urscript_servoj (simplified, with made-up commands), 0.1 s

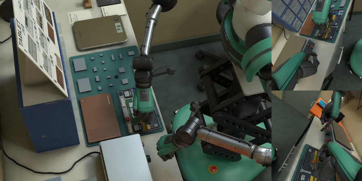R joints 66 22 -82 95 69 -51 -16, 418 105 26, 1 1 -100, 11 99 1, 9, tips 18 30 106, 18 64 108, 7 44 74, -10 40 66, -22 39 59. L joints 52 91 -65 130 72 -57 15, 355 299 72, -29 16 -94, -83 45 33, 0, tips 32 -78 94, 29 -110 121, 5 -41 64, -10 -38 59, -22 -37 55. Torso joints 228. Base. Camera 604 914 1370, -10 -57 -82, -99 15 1
right: servoj([1.1523, 0.3839, -1.4327, 1.6562, 1.2121, -0.8959, -0.2805])
right: rq_move(230)
right: set_thumb([0.018, 0.030, 0.106])
right: set_index([0.018, 0.064, 0.108])
right: set_middle([0.007, 0.044, 0.074])
right: set_ring([-0.010, 0.040, 0.066])
right: set_little([-0.022, 0.039, 0.059])
left: servoj([0.9134, 1.5844, -1.1274, 2.2684, 1.2623, -0.9892, 0.2558])
left: rq_move(255)
left: set_thumb([0.032, -0.078, 0.094])
left: set_index([0.029, -0.110, 0.121])
left: set_middle([0.005, -0.041, 0.064])
left: set_ring([-0.010, -0.038, 0.059])
left: set_little([-0.022, -0.037, 0.055])
set_torso([0.228])
set_base([0.000, 0.000, 0.0000])

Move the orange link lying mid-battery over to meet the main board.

right: servoj([1.1378, 0.3826, -1.4379, 1.6405, 1.2077, -0.8804, -0.2971])
right: rq_move(234)
right: set_thumb([0.018, 0.031, 0.106])
right: set_index([0.018, 0.063, 0.108])
left: set_index([0.029, -0.111, 0.121])
left: set_ring([-0.010, -0.037, 0.059])
left: set_little([-0.021, -0.037, 0.055])
set_base([0.000, 0.000, -0.0002])
